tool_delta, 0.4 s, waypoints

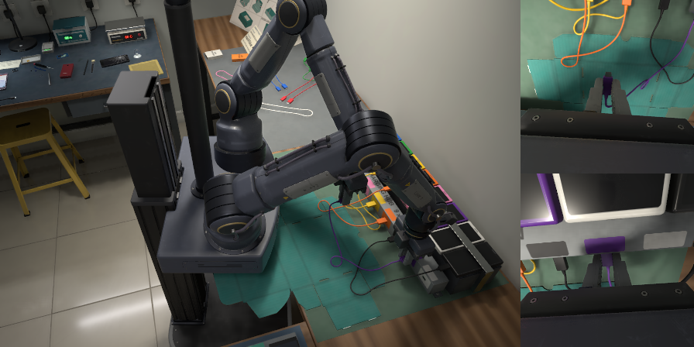R 378 961 627, 1 100 0, 29 -1 -96, 15. L 217 852 746, 0 100 0, 28 0 -96, 12. Base. Camera 998, -1 71 70, 100 2 0

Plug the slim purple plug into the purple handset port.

R499500500500499500511 L500500500500500500488 B500500501
